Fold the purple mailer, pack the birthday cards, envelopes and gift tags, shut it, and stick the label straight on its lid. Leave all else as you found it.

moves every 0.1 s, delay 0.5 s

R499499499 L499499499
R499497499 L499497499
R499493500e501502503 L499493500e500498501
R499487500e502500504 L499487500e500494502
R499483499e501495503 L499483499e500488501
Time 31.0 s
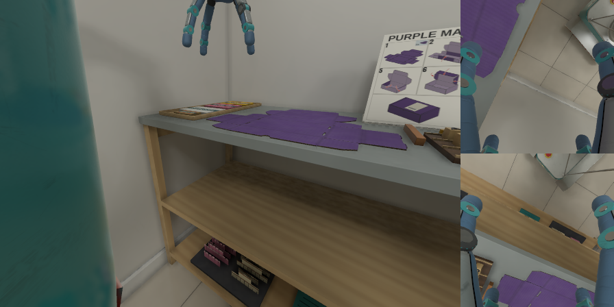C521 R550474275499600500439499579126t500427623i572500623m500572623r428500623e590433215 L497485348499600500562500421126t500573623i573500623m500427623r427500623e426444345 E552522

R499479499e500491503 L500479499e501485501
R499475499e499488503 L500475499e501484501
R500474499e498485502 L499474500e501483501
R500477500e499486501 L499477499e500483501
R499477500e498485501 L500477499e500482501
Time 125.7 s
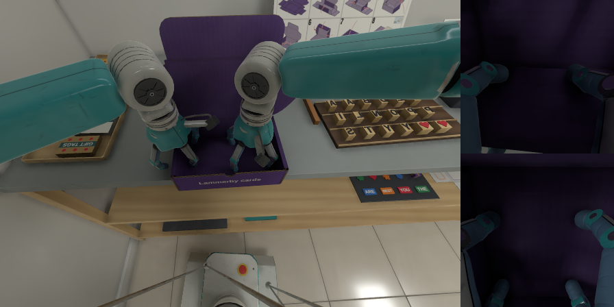C555 R513593313500600500424499565094t500446623i555500623m500554623r447500623e572513280 L469590310499599511576507436077t500546623i545500623m500455623r455500623e412531262 E503556

Ri490500501 L502501500m500505500r505500500
L502501501m500505500r505500500
L502500501m500505500r505500500
Ri489500501 L502499501m500505500r505500500e500498504
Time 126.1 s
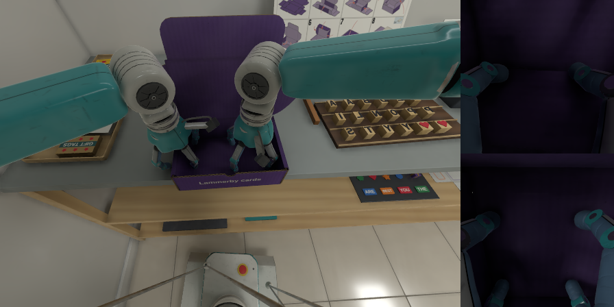C555 R513593313500600500424499565094t500446623i554500623m500554623r446500623e572513280 L469591311499599511576508436073t500548623i545500623m500461623r461500623e412531262 E503556

L502499501m500505500r505500500
Lm500505500r505500500
Rr510500501 L501500500m500505500r505500500
Lm500505500r505500500
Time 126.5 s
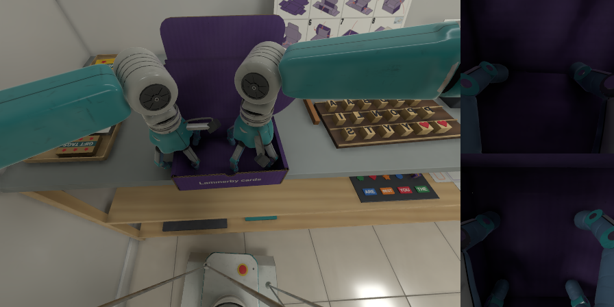C555 R513593313500600500424499565094t500446623i554500623m500554623r446500623e572513280 L470592311499599511576508436068t500548623i545500623m500467623r467500623e413531262 E503556

Lm500505500r505500500
Lm500505500r505500500
Lm500505500r505500500
L499499501m500505500r505500500
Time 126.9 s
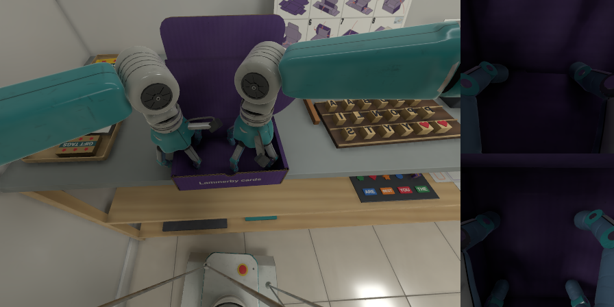C555 R513593313500600500424499565094t500446623i554500623m500554623r446500623e572513280 L471592311499599511576508436062t500548623i545500623m500473623r472500623e413531263 E503556

L498498501m500505500r505500500
L498498500m500505500r505500500
Rr511500500 L498498500m500505500r505500500
L498498501m500506500r505500500
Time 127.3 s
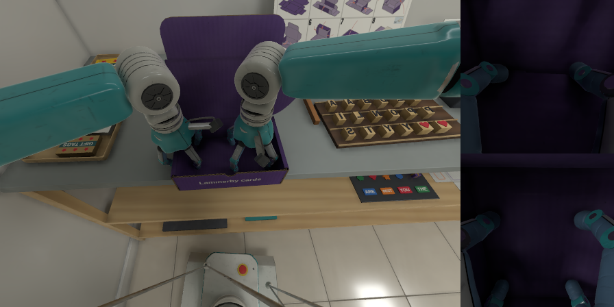C555 R513593313500600500424499565094t500446623i554500623m500554623r446500623e572513280 L471592311499599511576508436056t500548623i545500623m500478623r478500623e413531263 E503556

L498497501m500506500r506500500
Lm500501499r506500500
L499498500t500495500i494500500m500507497r506500497
Rm500499500 Lt500481498i475500495m500522486r521500486
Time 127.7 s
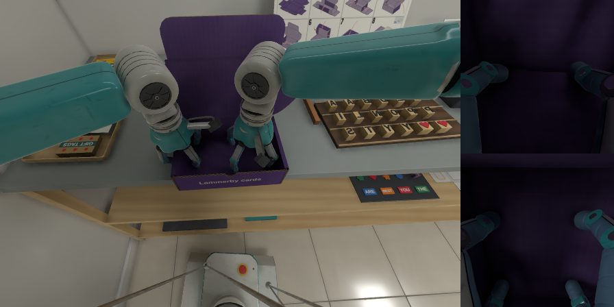C555 R513593312500600500424500565094t500446623i554500623m500554623r446500623e572513280 L471591310499599511576508436052t500549623i545500623m500483624r483500623e413531263 E503556

Rr510500501 L500498501t500469492i459500485m500534473r532500472
Lt500468489i457500479m500535467r534500467
Rr511500502 Lt500473491i460500481r533500469
Lt500485494i469500485m500533467r530500471
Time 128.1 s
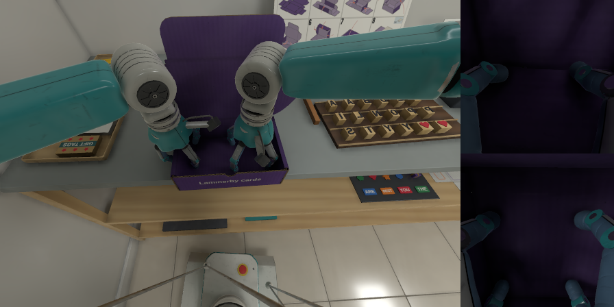C555 R513593313499600500424499564094t500446623i554500623m500554623r446500622e572513280 L470590310499599511576508436049t500549623i545500623m500487624r487500624e412530263 E503556

Ri489500501 Lt500488496i472500485m500541469r539500468
L503497500500500497500m500544468
L503498500501500494500t500488495i472499483m500544465r540500466
L503499500501500493500i472499481m500545458r540500461
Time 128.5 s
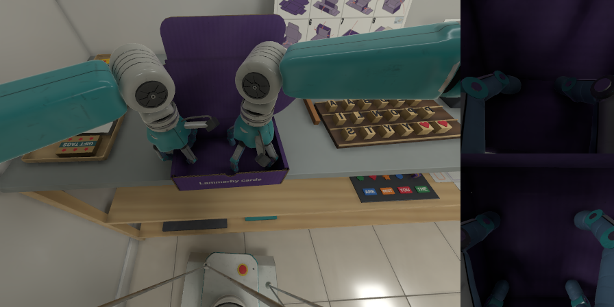C555 R513593312499600500423499564094t500446623i554500623m500554623r446500622e572513280 L469591311499599511576508436015t500524618i522500618m500495620r495500619e412530263 E503556

R502509499 L503500500500500492500t500488493i472499480m500545455r540500459
L503501500500500492500i472499479m500545454
L503501500501500491500i472499479
L503501500501500491500i471499479
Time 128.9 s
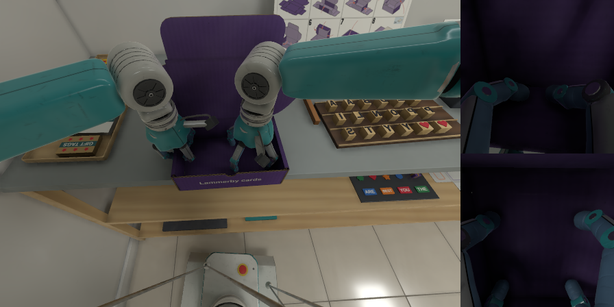C555 R513593313500600500423499564094t500446623i554500623m500553623r446500623e572513280 L469590311500599511576507435011t500520619i520500620m500496626r495500623e412530263 E503556

L503501500500500491500i471499479
L503501500500500491500i471498478
L503501500500500492500i471498478
L504501500500500494500i471498478
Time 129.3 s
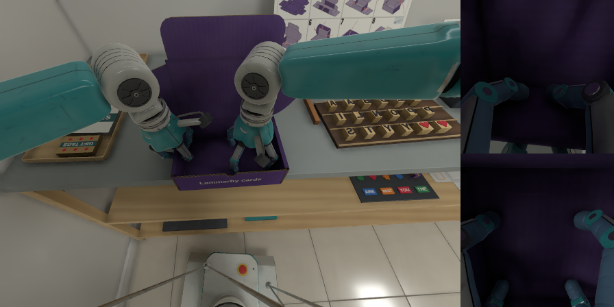C555 R513593313500600500423500564094t500446623i554500623m500553623r446500623e572513280 L469590311509599512576501435011t500520619i520500620m500496626r495500624e408531260 E503556

Li471498478
Li470498478
Li470498478
Li470498478
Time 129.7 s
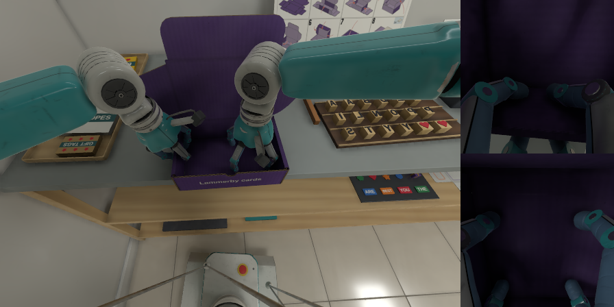C555 R513593313500600500423500564094t500446623i554500623m500553623r446500623e572513280 L469590311519597513576494435012t500521620i521500621m500496626r495500624e405531258 E503556

Li470497478
Li470497478
Li470497478
Li471497478m500545455r540500459
Lt500493496i477497485m500539466r535500469
Lt500497498i483496489m500534474r531500476
Ri490500501r512500501 L504501500500500500500t500500499i487496492m500530479r527500481
L504502500500499504500t500502500i489496493m500527482r524500483
L504502500499499507500t500503501i492495495m500525485r522500486
L504503500499500509500t500504501i493496496m500524486r521500487
L504503501499500510500t500501500i495500498m500523487r520500488
L504503501499499510500t500501500i496500499m500522487r519500489
L503503500499499507500i497500499r518500489
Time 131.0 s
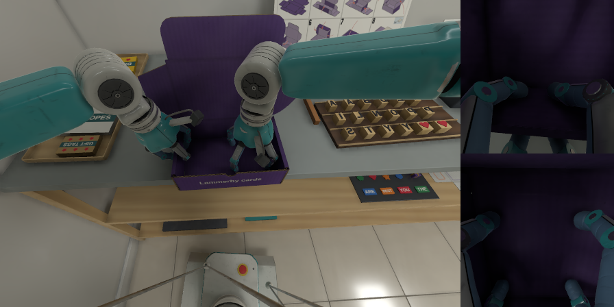C555 R513593313500600500423500564094t500446623i554500623m500553623r446500623e572513280 L469590311519597513575494435014t500523620i521500621m500496626r495500624e405531257 E503556

Lt500501500i498500499m500521488
hold
Lt500501500r518500489
Rm500501500
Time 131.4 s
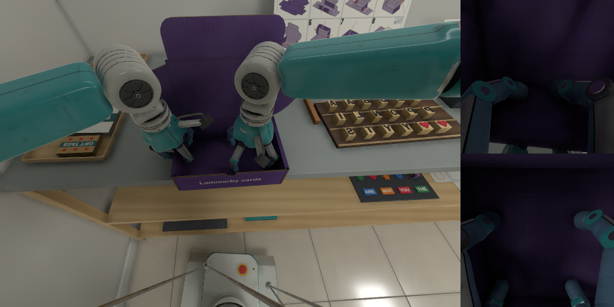C555 R513593313500600500423500564094t500446623i554500623m500553623r446500623e572513280 L469590311505599512576504435018t500526621i521500620m500495627r495500624e410531261 E503556

hold
Li499500499m500518489r515500490
Ri490500502 Lt500501501i501500501m500504495r502500495
Lt500501502i505500503m500484498r484500499
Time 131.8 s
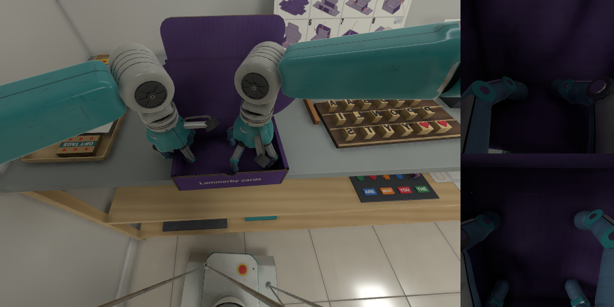C555 R513593313500600500423500564094t500446623i554500623m500553623r446500623e572513280 L469590311498599511576509435018t500527621i522500620m500495627r495500625e412531263 E503556

Lt500501502i507500503m500474498r475500499
Li506500502m500476497
L500500501i503500501m500485498r486500500
Lm500494499r495500500
Ri489500501 Lm500499500
hold
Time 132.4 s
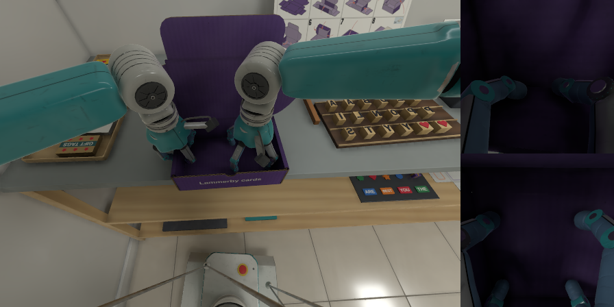C555 R513593313500600500423500564094t500446623i554500623m500554623r446500623e572513280 L469591310499599511576508435023t500528622i524500621m500492625r491500623e412531262 E503556

hold
L500492501m500501500r501500500
L500475500501500500500
L500460500502500500500e491493508
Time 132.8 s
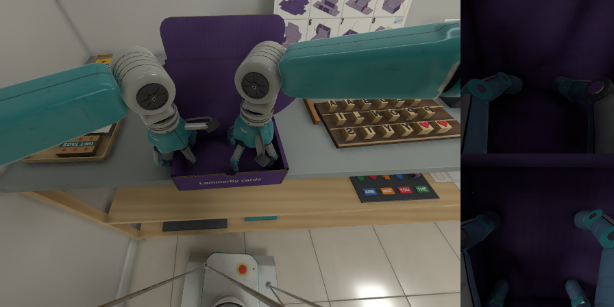C555 R513593313500600500423500564094t500446623i554500623m500554623r447500623e572513280 L469591310499599511576508435045t500529623i529500623m500470623r471500623e412531262 E503556

Rr511500502 L500455500502500500500e491491511
Ri489500501 L500462500502500501500
Ri489500501r511500502 L500479500
L500494501
hold
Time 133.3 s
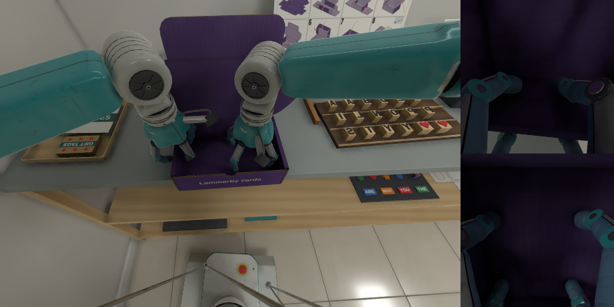C555 R513593313500600500423500564094t500446623i554500623m500554623r447500623e572513280 L469584310499599512576509436044t500529623i529500623m500471623r471500623e411530263 E503556

L500500501
Ri489500501 Le502503496
Rr510500501 Le509511487
Le516517480
